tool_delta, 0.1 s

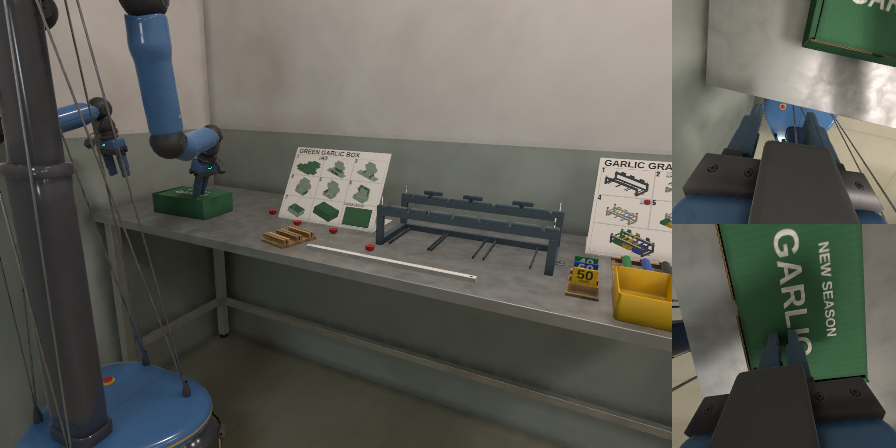R -505 346 1636, -31 94 15, 42 -1 91, 12. L -761 267 1572, 9 98 18, 90 0 -44, 54. Base. Camera 435, 0 27 96, 100 -1 0

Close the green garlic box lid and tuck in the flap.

R504499487501499501499 L500501500500500500500 B500500500
